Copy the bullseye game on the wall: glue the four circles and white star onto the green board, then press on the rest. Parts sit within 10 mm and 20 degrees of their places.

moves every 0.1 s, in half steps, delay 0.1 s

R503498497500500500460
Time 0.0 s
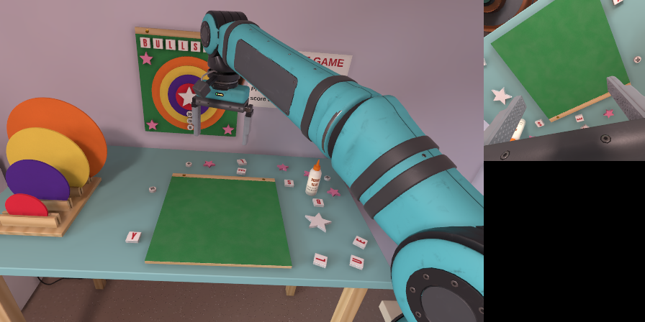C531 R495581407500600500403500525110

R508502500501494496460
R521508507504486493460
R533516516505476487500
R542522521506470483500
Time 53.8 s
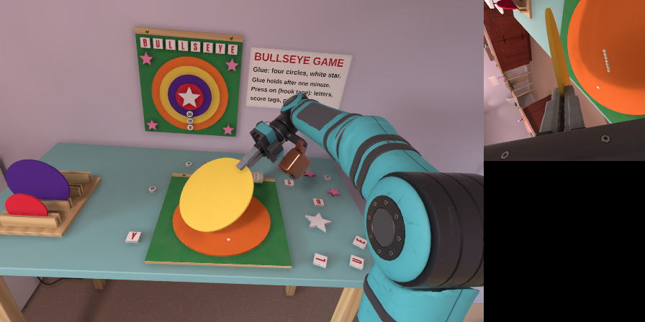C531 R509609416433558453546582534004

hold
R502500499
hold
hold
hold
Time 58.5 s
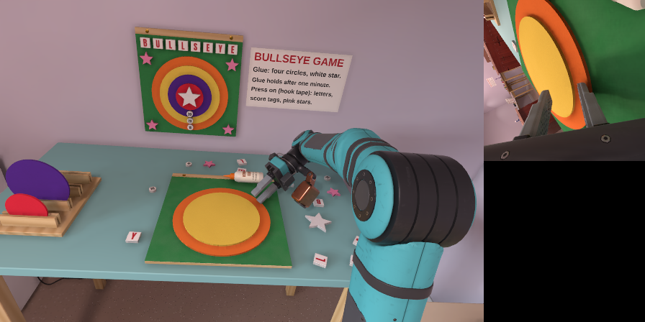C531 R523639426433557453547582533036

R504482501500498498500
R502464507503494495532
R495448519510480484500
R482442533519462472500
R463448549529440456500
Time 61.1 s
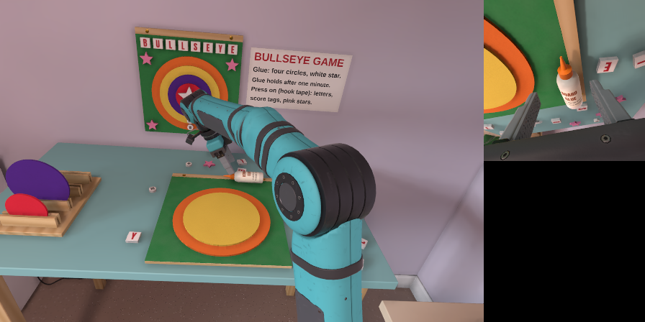C531 R504632457549587499499501600068

hold
hold
hold
hold
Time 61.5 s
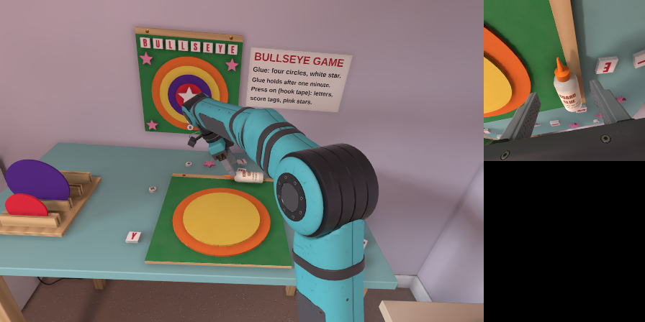C531 R505634457550587501499500600068

R509506498
R515518497500500502500
R525536498
R529546499
R527544498
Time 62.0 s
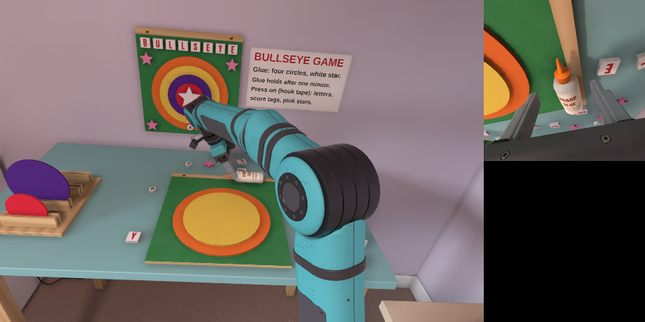C531 R507637457549587501499500600068

R523534497
R513518497500500500500
hold
hold
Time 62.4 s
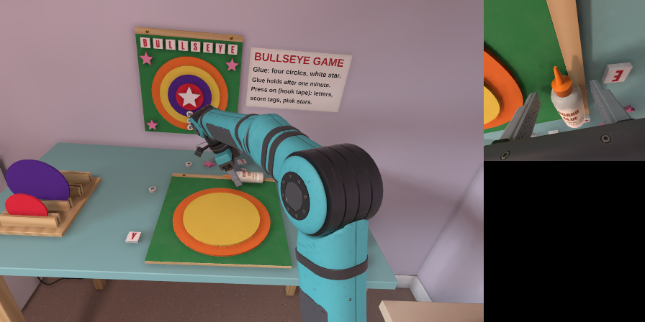C531 R511644457549587500499500600068

R500498498500500500460
R500498498500500500460
R502498499500500500460
R502496499500500500460
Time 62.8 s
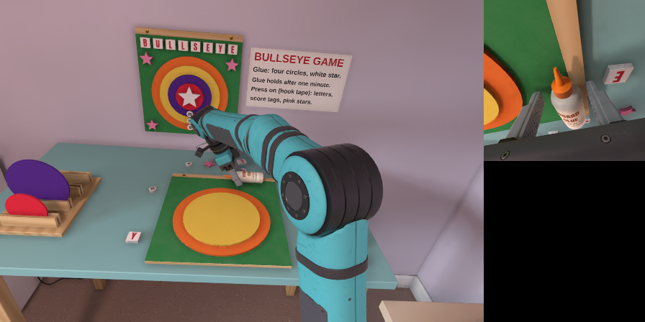C531 R511644457549587500499500600047

R502496499500500500490
R500496498500500500490
R500496498500500500490
hold
hold
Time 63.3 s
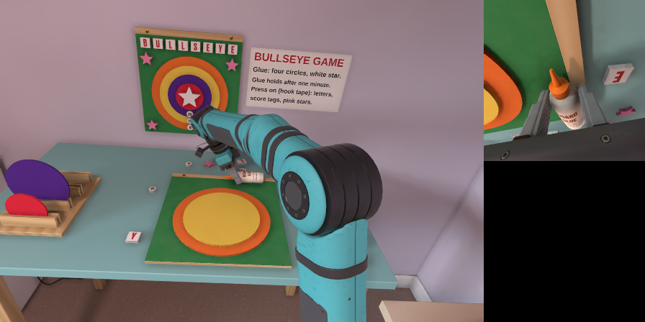C531 R511644457549587500499501600036

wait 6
R501478496
R501458488500500498500
R496438458500502490500
R491430420499504477500
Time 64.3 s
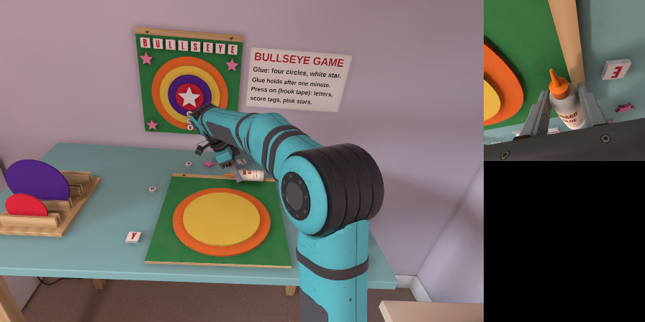C531 R511641457550587500499501600036

R483438374500504465500
R479450342503504455500
R475464321508504449500
R475476315513504446500
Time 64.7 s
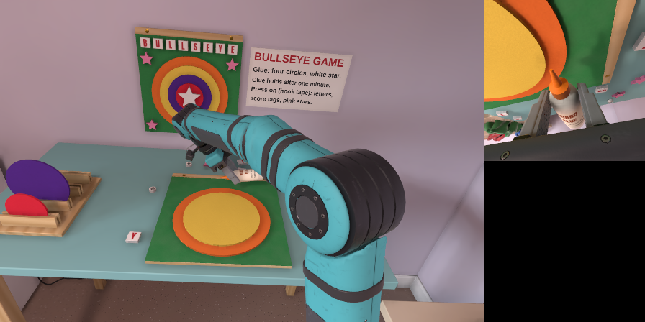C531 R508631437565576500501499600036

R474490321517502447500
R477502334520500451500
R481516374517500463500
R490524415512500474500
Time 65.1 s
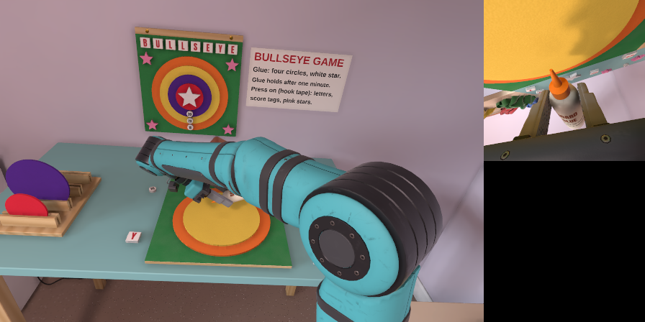C531 R503630409584553506500489599036

R496522458
hold
hold
R501498496
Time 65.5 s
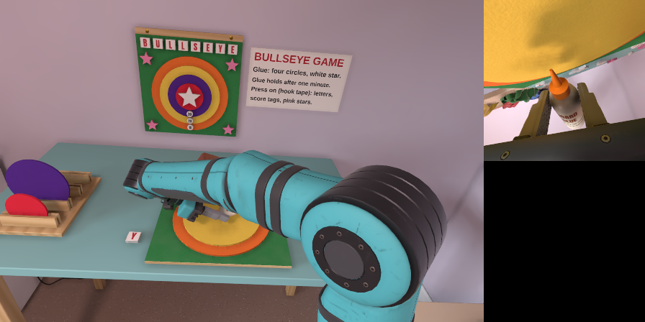C531 R502633401588546508499485599036

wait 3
R500506498
R500514498
R500522498
R500522498
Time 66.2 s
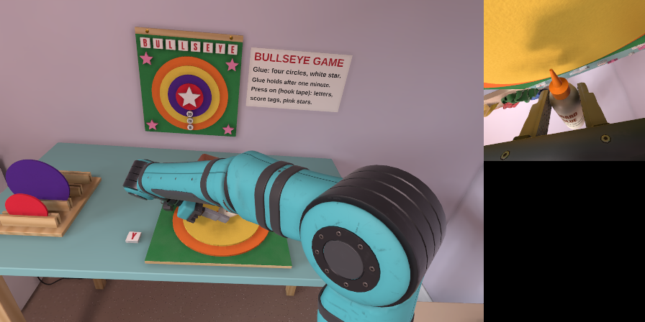C531 R502634401588546508499485599036

R502518499
R502512499
R502506509
R500502518
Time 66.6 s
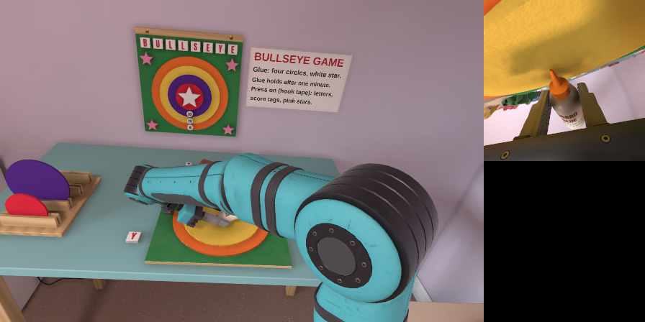C531 R502638401588546508499485599036

R497500530
R497498536
R496498540502500499500
R498498541
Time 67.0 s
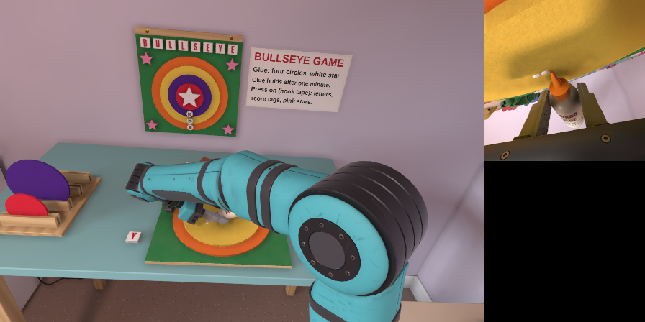C531 R502638405588546508499485599036

R499498537
R500498533
R499498522
hold
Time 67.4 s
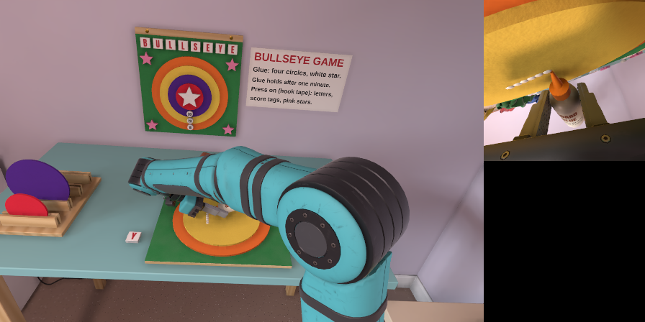C531 R501639412588546508499484599036

hold
hold
R502484499500500500500
R508472500495502503500
R528462505484508517500
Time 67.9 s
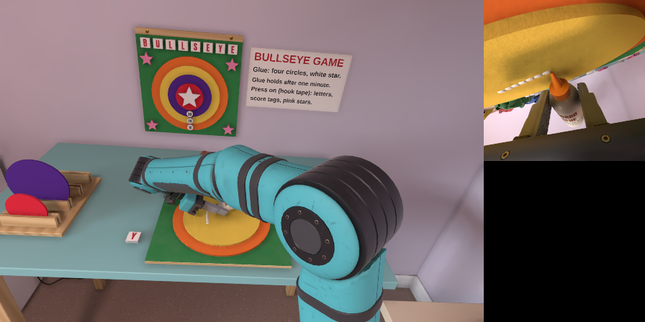C531 R501638413588546508499484599036

R551460512469518534500
R577464523458526554500
R591470530452530571500
R599476534455530582500
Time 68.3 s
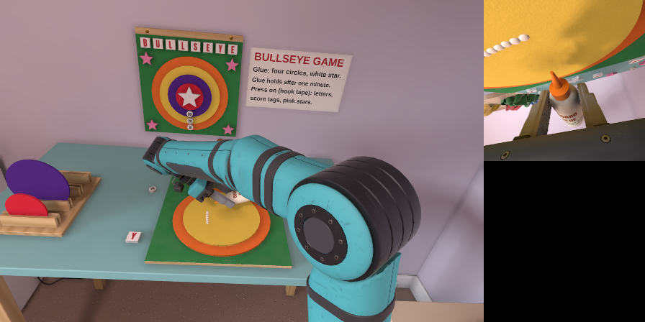C531 R508633415581559494508499600036

R598480536465530586500
R596482538476530589500
R591484541489530588500
R590482544497530588500
